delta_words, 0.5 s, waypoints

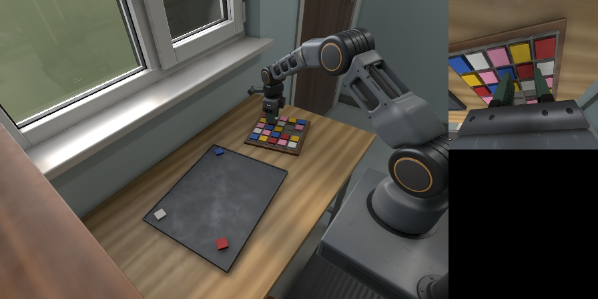R 142 635 884, 0 100 0, 44 0 90, 37. Base. Camera 689, -6 67 74, 100 9 0

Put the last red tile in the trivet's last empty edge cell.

R left 37 up 25 near 90 cw 9 B500500500
